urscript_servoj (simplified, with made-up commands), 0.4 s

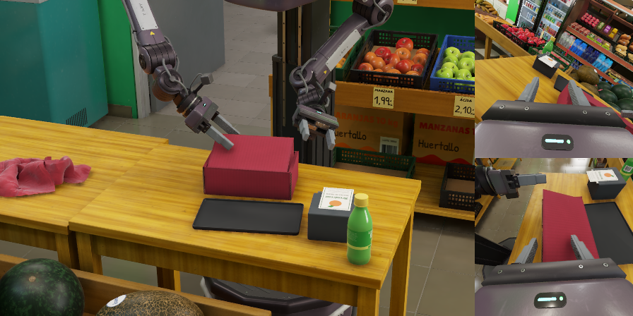R joints 79 5 -126 74 -13 33 -129, 380 158 112, -38 67 -64, 85 52 4, 68. L joints -52 -1 -16 102 62 26 -131, 240 329 109, 73 68 -10, 65 -64 40, 60. Torso joints 799. Camera 1701 1429 909, -66 -62 -42, -68 73 -2
right: servoj([1.3739, 0.0815, -2.2043, 1.2911, -0.2242, 0.5761, -2.2443])
right: rq_move(98)
left: servoj([-0.9003, -0.0230, -0.2858, 1.7881, 1.0757, 0.4608, -2.2940])
left: rq_move(117)
set_torso([0.799])

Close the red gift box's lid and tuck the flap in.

right: servoj([1.3191, 0.0429, -2.2269, 1.2059, -0.2298, 0.6151, -2.2430])
left: servoj([-0.9749, 0.0734, -0.1440, 2.0429, 0.8868, 0.0696, -2.0548])
